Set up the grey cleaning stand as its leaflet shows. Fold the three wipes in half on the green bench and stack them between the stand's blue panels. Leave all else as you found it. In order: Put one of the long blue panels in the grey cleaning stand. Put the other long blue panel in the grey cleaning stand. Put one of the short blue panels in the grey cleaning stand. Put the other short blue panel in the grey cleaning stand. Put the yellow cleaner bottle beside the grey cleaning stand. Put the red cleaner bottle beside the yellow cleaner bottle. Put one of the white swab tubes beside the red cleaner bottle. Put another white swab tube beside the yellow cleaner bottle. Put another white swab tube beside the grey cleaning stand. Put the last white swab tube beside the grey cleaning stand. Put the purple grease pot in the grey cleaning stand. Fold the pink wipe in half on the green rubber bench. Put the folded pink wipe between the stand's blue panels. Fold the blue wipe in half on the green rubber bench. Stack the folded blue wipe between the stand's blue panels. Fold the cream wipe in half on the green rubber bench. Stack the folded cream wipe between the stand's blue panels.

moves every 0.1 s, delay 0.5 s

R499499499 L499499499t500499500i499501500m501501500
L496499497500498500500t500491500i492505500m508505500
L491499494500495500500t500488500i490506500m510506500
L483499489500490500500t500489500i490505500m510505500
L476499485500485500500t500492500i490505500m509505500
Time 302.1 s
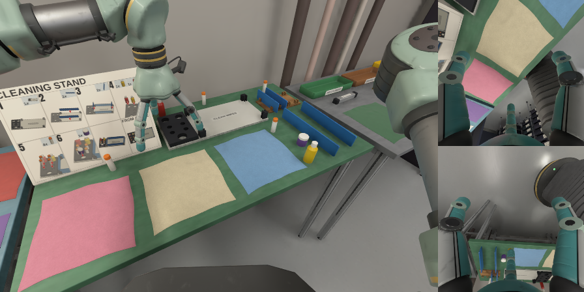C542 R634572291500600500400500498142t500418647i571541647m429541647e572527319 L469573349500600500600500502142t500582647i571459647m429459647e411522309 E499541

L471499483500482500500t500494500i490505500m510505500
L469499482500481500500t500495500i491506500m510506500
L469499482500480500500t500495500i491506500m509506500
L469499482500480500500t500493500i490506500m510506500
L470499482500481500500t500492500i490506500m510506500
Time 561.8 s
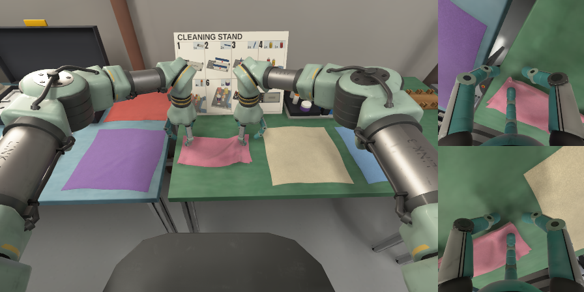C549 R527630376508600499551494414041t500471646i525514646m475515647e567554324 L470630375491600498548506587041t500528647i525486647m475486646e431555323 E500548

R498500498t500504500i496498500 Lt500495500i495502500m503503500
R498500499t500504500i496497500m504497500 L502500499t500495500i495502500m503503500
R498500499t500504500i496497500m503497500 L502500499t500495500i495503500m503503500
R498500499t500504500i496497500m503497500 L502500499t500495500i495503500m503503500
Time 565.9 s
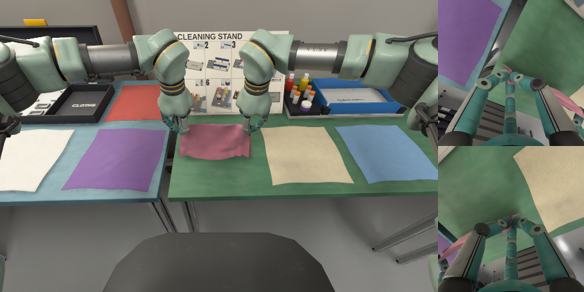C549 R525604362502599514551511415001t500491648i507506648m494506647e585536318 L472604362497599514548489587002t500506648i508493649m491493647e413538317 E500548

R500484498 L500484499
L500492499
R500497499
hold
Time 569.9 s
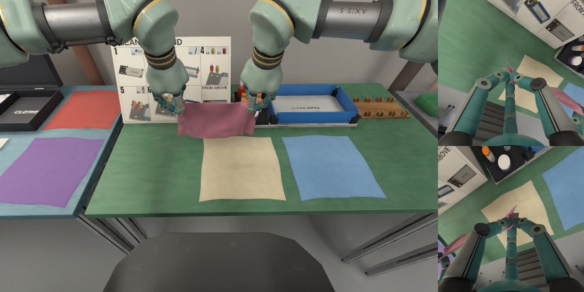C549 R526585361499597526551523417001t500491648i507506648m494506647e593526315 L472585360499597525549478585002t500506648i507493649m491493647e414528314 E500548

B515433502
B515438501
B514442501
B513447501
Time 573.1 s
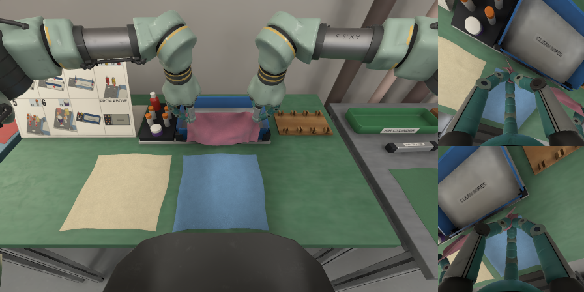C549 R532598366502597526549521415001t500491648i507506648m494506647e590535315 L478597366498597525551479584002t500506648i507493649m491493647e418536318 E500548

R500508524 L500508524501500502500
R500508523502500498500 L500508522
R500507522 L500508521502500501500
R500509520502500499500 L500509520
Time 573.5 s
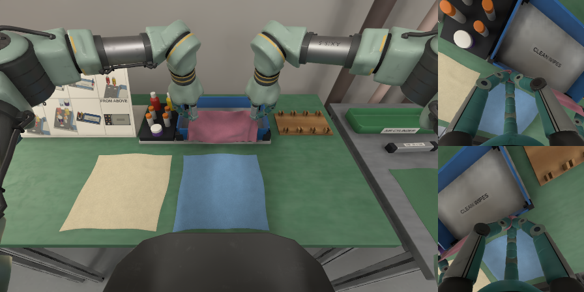C549 R532603376504597526549521415001t500491648i507506648m494506647e585538318 L479603376497597525551480584002t500506648i507493649m491493647e424540321 E500548

R500509518 L499510519503499501500
R500510517502501499500 L500510518
R499510516502500499500 L501510516503500501500
R500511515503500499500 L500511515502500501500
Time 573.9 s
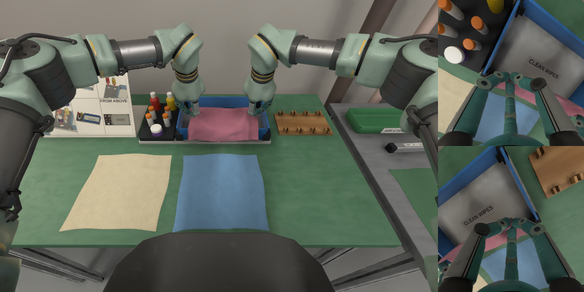C549 R532607385505596527549521415001t500491648i507506648m494506647e579542321 L479607386495596526551480584002t500506648i507493649m491493647e430543323 E500548

R500510514 L500511514502500501500
R500510513 L500510513
R500510512501500499500 L500510511
R499510511 L500510511501500500500
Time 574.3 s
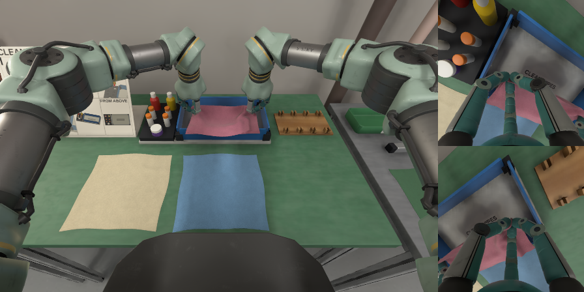C549 R532611392506596528549522415001t500491648i507506648m494506647e574545322 L479611393494596528551478584002t500506648i507493649m491493647e435547324 E500548

R500510509 L500510510
R500509508 L500510508
R500507506 L500507506501500500500
R500505504 L499505503
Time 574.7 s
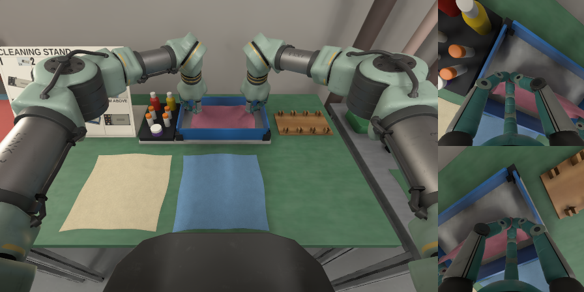C549 R532615398507595530549523416001t500491648i507506648m494506647e569549323 L479615399493595530551478583002t500506648i507493649m491493647e441550325 E500548

R500502501
hold
hold
hold
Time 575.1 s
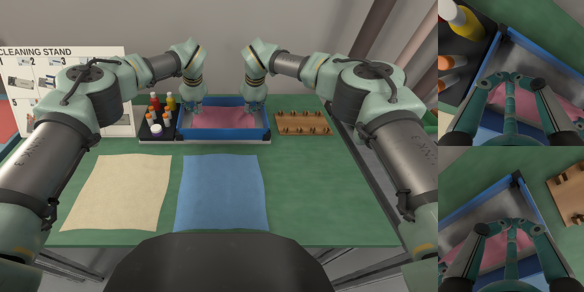C549 R532619402508595531549523416001t500491648i507506648m494506647e564553324 L479620403493595530551477583002t500506648i507493649m491493647e446554325 E500548

hold
hold
hold
hold
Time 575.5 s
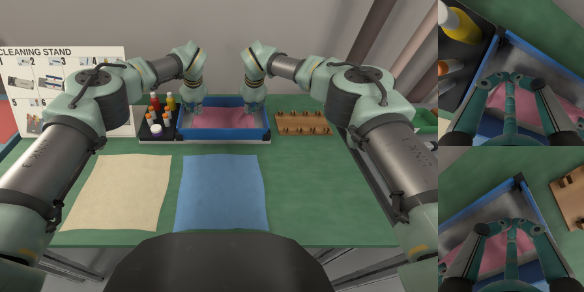C549 R532620403508595531549523416001t500491648i507506648m494506647e563553324 L479620404493595531551477583002t500506648i507493649m491493647e447555325 E500548

hold
R499498499t500517490i479486484m518488487 L500498498t500483490i479515484m517512488
R498498500t500505495i491493492m507494494 L501498499t500495495i491508491m507506494
R497498501t500492498i506502497m493502498 L503498500t500509499i505499497m495499499
R497498501t500488499i511505499m488505500 L503498501t500514499i510496498m491497500
R497498501t500488500i513507500m487507501 L503498501t500515500i511495499m490495501
R497498501t500493501i509505501m492505502 L503498501t500508500m493496501
R497498501t500498500i504502500m497502500 L503498501t500502500i503498500
R497498501t500501500 L503497501m499500500
R497498501 L502497500
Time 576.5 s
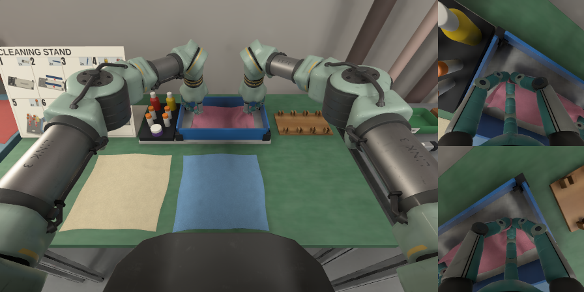C549 R532620404508595531549523416006t500487646i508505646m491505645e561554324 L480620404493595531551477583007t500511646i509494646m490493645e449555325 E500548

R498497501 L501497500
R498497501 L501498500m501500500
R500497501 L500498500
hold
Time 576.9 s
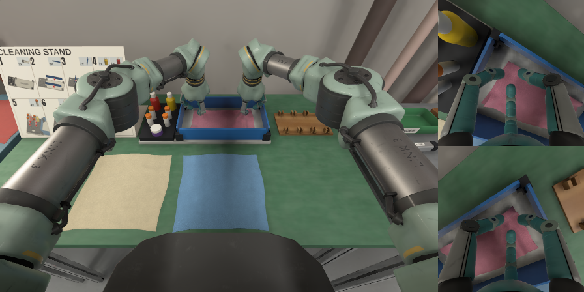C549 R530620406508595531549523416027t500478646i519511646m481511646e558554324 L481620406493595531551477583027t500522646i518489646m481489646e453556324 E500548

hold
hold
hold
hold
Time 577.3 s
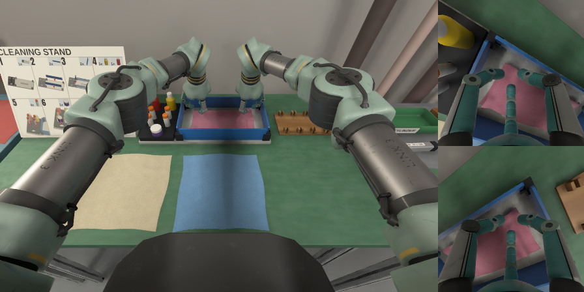C549 R530619407508595531549523416027t500479646i519511646m481511646e554555324 L482620408493595531551477583027t500521646i518489646m481489646e458557324 E500548

hold
R500498496
R500498495
hold
R501498496
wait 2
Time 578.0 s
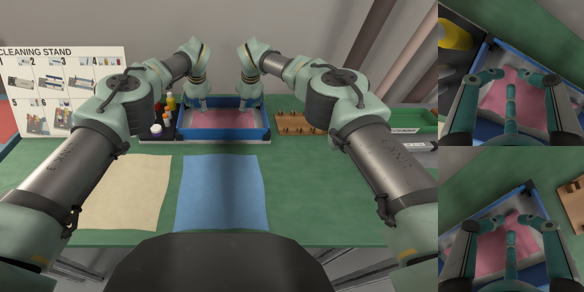C549 R530619407508595531549523416027t500479646i519511646m481511646e554555324 L482620408493595531551477583026t500521646i518489646m482489646e459557324 E500548

R500494496t500495500i503502500m497502500 L499494495t500504500i504498500m496498500
R500489495t500487500i511506500m489506500 L499489494t500512500i511494500m489494500
R500482493 L499481492t500512500
R501477490 L498476488
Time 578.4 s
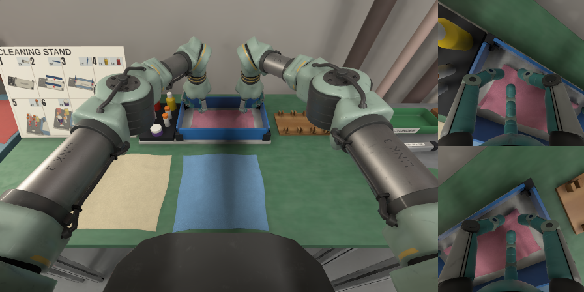C549 R530619407508595531549523416027t500479646i519511646m481511646e555555324 L482620408493595531551477583026t500521646i518489646m482489646e459557324 E500548

R500473485499500500500 L499472483498500500500
R500472479497500500500 L499471476497500500500
R500471468495500500500 L500470466495500500500
R500471458494500500500 L499471455494500500500
R500475448493501500500 L499476447492500500500
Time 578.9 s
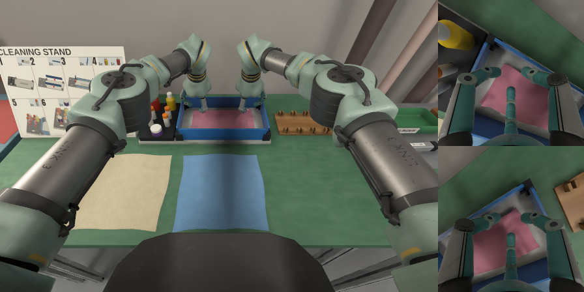C549 R530615406508595531549523416050t500467646i528516646m472516646e558551324 L482615407493595531551477583049t500533647i528484646m472484646e454553324 E500548

R500482444493501500500 L498483443492500500500
R503492442492500500500 L493493441492500501500
R506501442492500499500 L488501441492499501500
R510507442492500499500 L482508441492499501500
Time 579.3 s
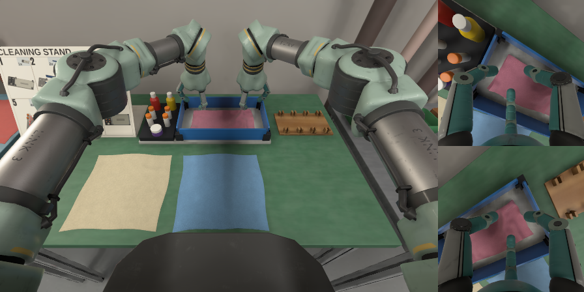C549 R530606398508596528549520415052t500466646i529517646m471517646e567542323 L482606399493596527551480584051t500534646i529483646m471483646e443543324 E500548

R511511441492501498500 L480511441492499501500e465505492
R511512442492501498500 L481513442492500502500e468509492
R509513443492500498500 L486513444492500502500e477509494
R506514447493500499500 L492515448494500502500
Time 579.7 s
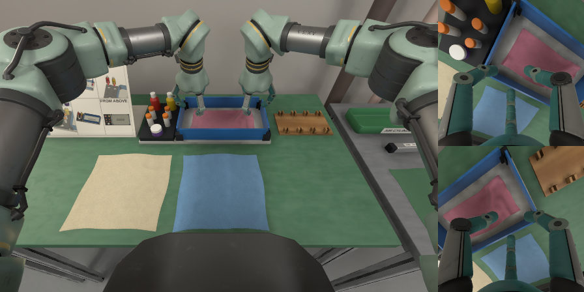C549 R530601379508598520549513414052t500466646i530517646m471517646e579535320 L480601379492598519551487585051t500534646i529483646m471483646e429537322 E500548

R503516451495499499500 L497516450495499501500
R500518455496499499500 L500517453496499501500
R499520457496499499500 L500518456496499501500
R499521459496499499500 L500520458496499501500
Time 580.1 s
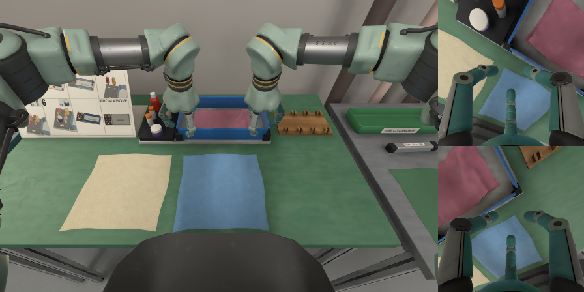C549 R534605356511599510549504413052t500466646i530517646m471517646e589535316 L473606356490599509551497586051t500534646i529483646m471483646e416538318 E500548

R499522462496499499500 L500522461496499501500
R500519469 L500519468497499500500
R500515477498499500500 L500515476498499500500
R500508487 L500508486
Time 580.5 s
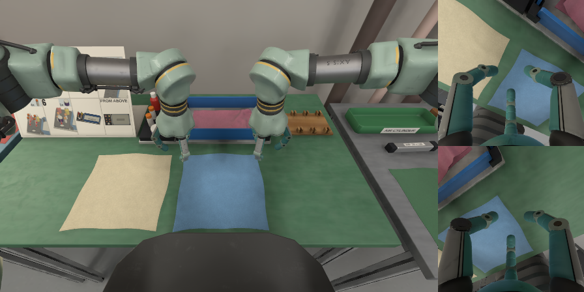C549 R535611341511599505550499413052t500466646i530517646m471517646e593539315 L472611341489599505550502587051t500534646i529483646m471483646e412542317 E500548

R500503494499500500500
R500500498
hold
hold
